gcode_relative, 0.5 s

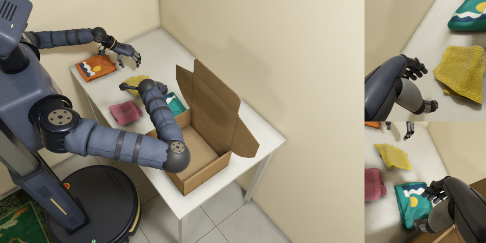R 453 -70 958, 0 0 -100, 70 71 0, 50, tips 15 14 125, 21 79 126, 4 79 126, -12 80 122, -27 82 109. L 514 278 866, 8 -5 -100, -82 56 -9, 62, tips 15 -8 124, 21 -85 125, 4 -85 125, -13 -85 122, -27 -88 109. Base. Camera 79 -804 1933, 34 48 -81, 81 -58 0

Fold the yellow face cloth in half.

T1 G91 G1 X0.0 Y0.0 Z0.0 A0.0 B0.0 C0.0 S50.5
T2 G91 G1 X1.8 Y-5.4 Z-4.0 A0.2 B0.1 C-5.2 S62.6
